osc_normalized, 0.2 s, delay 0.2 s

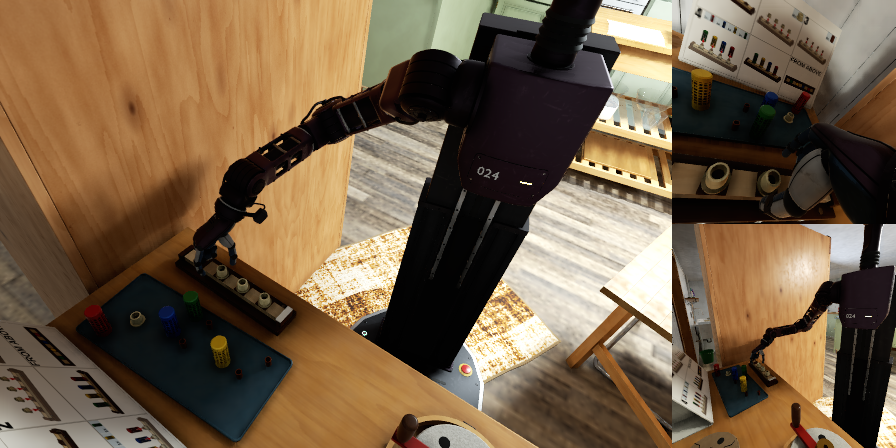R 286 -492 59, 14 16 -98, 77 -64 0, 35, tips 12 6 104, 13 71 105, 5 37 58, -8 34 52, -18 33 46. Base. Camera 742 -117 739, -70 -19 -69, -34 94 8

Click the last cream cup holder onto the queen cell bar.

[0.159, -0.122, 0.020, 0.120, -0.139, -0.138, 0.16, 0.000, 0.000, 0.000, 0.000, 0.000, 0.000, 0.000, 0.000, 0.000, 0.000, 0.000, 0.000, 0.000, 0.000, 0.000, 0.000, 0.000, 0.000]
